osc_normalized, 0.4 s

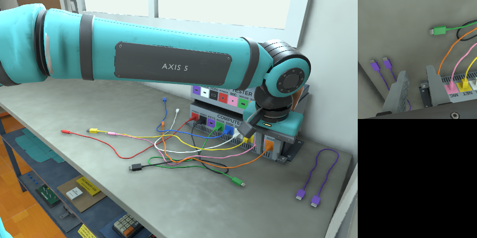R 598 -353 138, 29 1 -96, -4 100 0, 27. Base. Camera 99 -491 465, 68 57 -46, 65 -76 1

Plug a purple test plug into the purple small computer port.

[0.355, -0.295, -0.150, -0.017, 0.614, -0.023, 0.50, 0.000, 0.000, 0.000]
